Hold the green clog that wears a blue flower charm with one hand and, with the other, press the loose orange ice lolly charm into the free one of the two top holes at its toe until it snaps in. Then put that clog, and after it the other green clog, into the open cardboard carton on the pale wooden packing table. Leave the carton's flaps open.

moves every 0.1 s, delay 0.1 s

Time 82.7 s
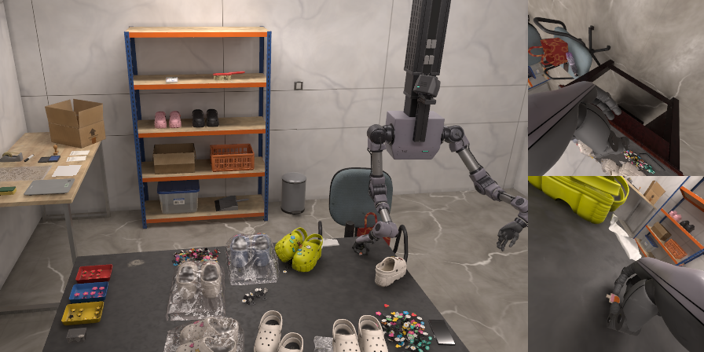C523 R643870843500600500421500562004t515532609i522559610m505544574r489540566l473538560e673797904 L817823789445539426536431437042t515482624i523425626m505425625r489459566l473462560e822778885

Rt500501498i500498498m500500499r500500499l500500499
Rt501505497i500496497m500500497r500500497l500500497
Rt501507497i500494497
Rt501504499i500497499m500500497r500500497l500500498
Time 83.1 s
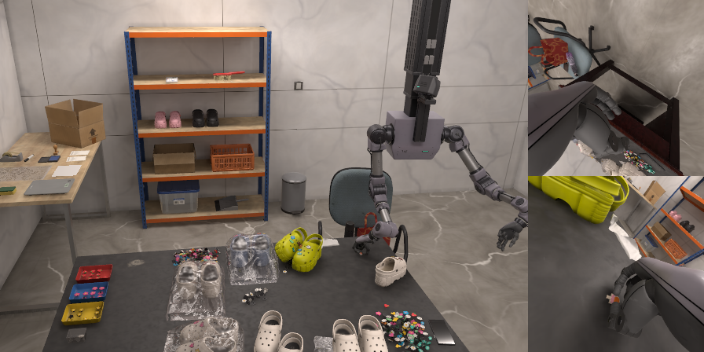C523 R643870844500600500421500562003t516532607i522557608m505544572r489541564l473538558e673797904 L817823789445539426536431437042t515482624i523425626m505425625r489459566l473462560e822778885

Rt501506498i500495499m500500497r500500497l500500498
Rt501507498m500500497l500500498
R500500500t501508497i499494498m500500497r500500497l500500498
Rt501509496m500500497l500501498
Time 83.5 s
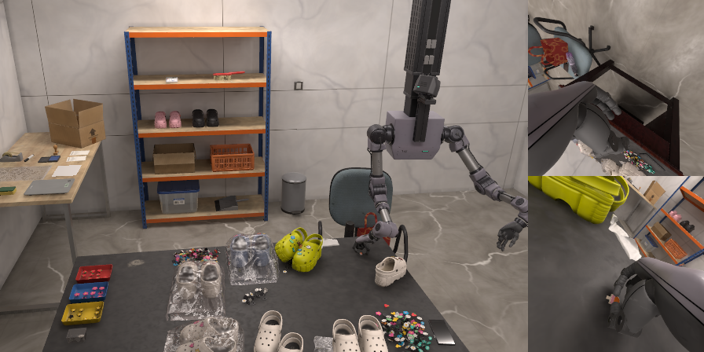C523 R643870843500600500421500562002t515532609i522555608m505544568r489541560l473538555e673797904 L817823789445539426536431437042t515482624i523425626m505425625r489459566l473462560e822778885

Rm500500497r500501497l500501498
R500500500m500500497r500501497l500501498
R500497500
R500493500m500501498r500501498l500501498
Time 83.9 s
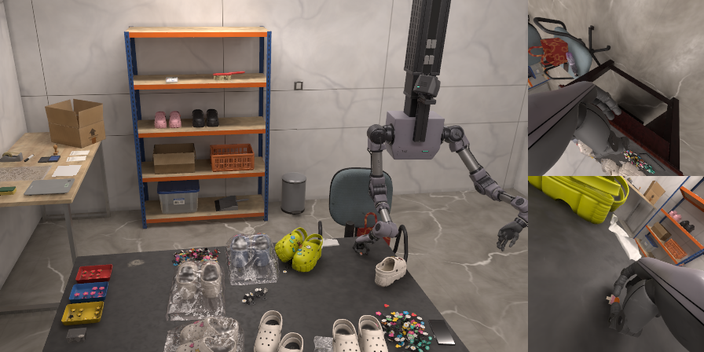C523 R643869843500600500421500562002t514532609i522555608m505544564r488542557l473539552e673797904 L817823789445539426536431437042t515482624i523425626m505425625r489459566l473462560e822778885

R500489500
R500485500
R500476500500499500500
R502468499500497498500
